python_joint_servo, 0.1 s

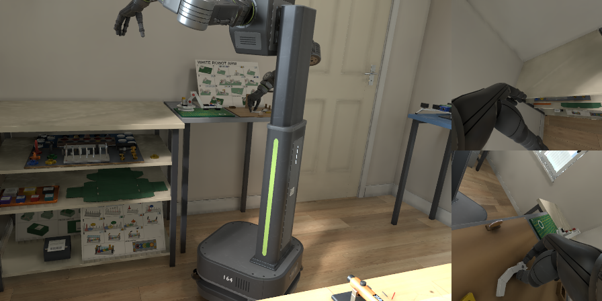R joints -43 52 15 92 104 -50 -106, 260 -436 819, 16 -6 -98, 39 92 1, 6, tips 12 26 105, 13 53 105, 6 37 55, -8 33 50, -18 33 45. L joints -61 74 81 131 80 -76 26, 379 401 1196, 0 0 -100, -100 0 0, 81, tips 13 10 103, 18 -89 104, 3 -90 105, -11 -90 102, -24 -88 86. Torso joints 845. Base. Camera -635 1472 1205, 46 -84 -29, -86 -50 6
right.servo_j([-0.750, 0.913, 0.255, 1.598, 1.817, -0.878, -1.858])
right.gripper.move(0.006)
right.move_thumb(0.012, 0.026, 0.105)
right.move_index(0.013, 0.053, 0.105)
right.move_middle(0.006, 0.037, 0.055)
right.move_ring(-0.008, 0.033, 0.050)
right.move_little(-0.018, 0.033, 0.045)
left.servo_j([-1.062, 1.299, 1.405, 2.285, 1.403, -1.323, 0.460])
left.gripper.move(0.081)
left.move_thumb(0.013, 0.010, 0.103)
left.move_index(0.018, -0.089, 0.104)
left.move_middle(0.003, -0.090, 0.105)
left.move_ring(-0.011, -0.090, 0.102)
left.move_little(-0.024, -0.088, 0.086)
torso.move(0.845)
base.move(0.000, 0.000, 0.000)

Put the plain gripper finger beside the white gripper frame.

right.servo_j([-0.772, 0.919, 0.276, 1.617, 1.821, -0.880, -1.848])
right.gripper.move(0.000)
right.move_thumb(0.014, 0.037, 0.101)
right.move_index(0.015, 0.041, 0.102)
right.move_middle(0.006, 0.038, 0.053)
right.move_ring(-0.008, 0.034, 0.048)
right.move_little(-0.018, 0.034, 0.043)
